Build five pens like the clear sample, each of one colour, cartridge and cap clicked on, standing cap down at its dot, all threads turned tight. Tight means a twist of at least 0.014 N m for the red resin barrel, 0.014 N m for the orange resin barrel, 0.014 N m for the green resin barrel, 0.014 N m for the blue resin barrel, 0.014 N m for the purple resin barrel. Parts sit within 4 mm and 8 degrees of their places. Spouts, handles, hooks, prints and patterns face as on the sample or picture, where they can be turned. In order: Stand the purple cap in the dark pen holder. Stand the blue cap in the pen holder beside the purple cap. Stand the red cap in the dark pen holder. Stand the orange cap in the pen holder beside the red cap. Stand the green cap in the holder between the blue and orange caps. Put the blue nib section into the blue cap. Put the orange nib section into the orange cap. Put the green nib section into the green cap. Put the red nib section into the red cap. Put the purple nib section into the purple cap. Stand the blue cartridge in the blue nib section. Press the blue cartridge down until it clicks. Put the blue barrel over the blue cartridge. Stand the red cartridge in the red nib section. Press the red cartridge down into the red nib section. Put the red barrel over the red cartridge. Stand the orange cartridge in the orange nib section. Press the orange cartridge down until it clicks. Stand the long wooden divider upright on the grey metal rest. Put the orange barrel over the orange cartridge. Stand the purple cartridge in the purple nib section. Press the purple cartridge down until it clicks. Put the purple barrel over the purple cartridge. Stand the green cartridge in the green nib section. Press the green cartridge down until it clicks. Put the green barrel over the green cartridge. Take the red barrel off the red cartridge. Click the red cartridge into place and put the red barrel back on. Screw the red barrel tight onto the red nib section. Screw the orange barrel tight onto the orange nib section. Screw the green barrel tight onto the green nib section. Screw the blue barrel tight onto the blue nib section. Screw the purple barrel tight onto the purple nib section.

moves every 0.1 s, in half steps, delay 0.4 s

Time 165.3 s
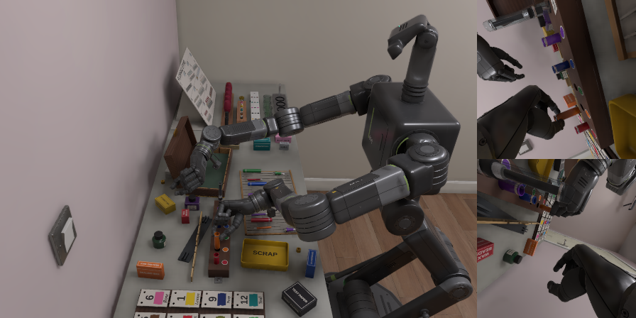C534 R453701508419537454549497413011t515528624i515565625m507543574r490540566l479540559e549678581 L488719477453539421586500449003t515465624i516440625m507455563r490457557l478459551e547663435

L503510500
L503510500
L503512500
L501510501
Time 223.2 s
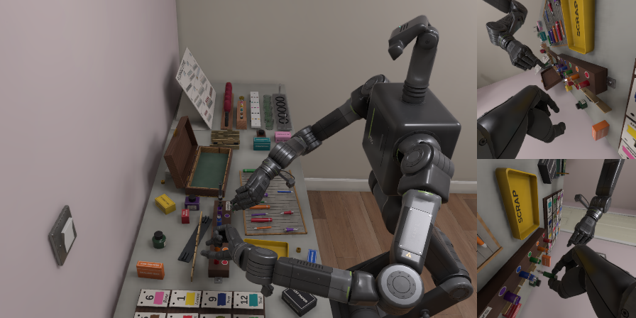C534 R496709496413549500500500400002t516534624i517557625m507545563r490543556l478542551e569704587 L482707452412540524473498404011t515472624i515434625m506456574r490460566l479461559e590681397

R496504502500500503500
hold
hold
hold
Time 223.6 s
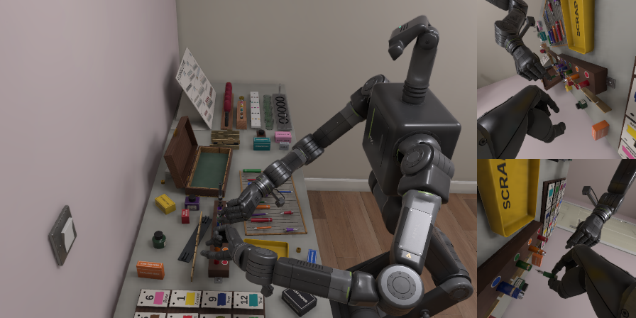C534 R489711488408538501499500400002t516534624i517557625m507545563r490543556l478542551e569706579 L482707452412540524473498404011t515472624i515434625m506456574r490460566l479461559e590681397

hold
R502498504
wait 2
R503498503
hold
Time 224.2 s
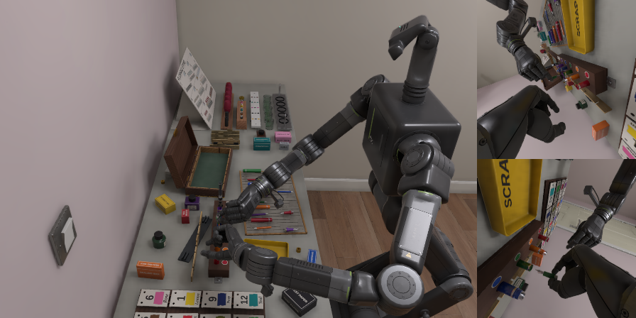C534 R489712488408538501499500400002t516534624i517557625m507545563r490543556l478542551e570706579 L482707452412540524473498404011t515472624i515434625m506456574r490460566l479461559e590681397

hold
R500506503497500500500
R499512501
R499518501497500500500
R501516501
R503524503
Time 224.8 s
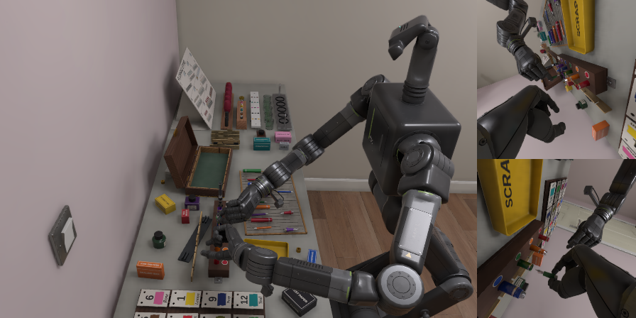C534 R489712488408538501499500400002t516534624i517557625m507545563r490543556l478542551e570706579 L482707452412540524473498404011t515472624i515434625m506456574r490460566l479461559e590681397

R501530501
R501534501
R501530501
R503522503
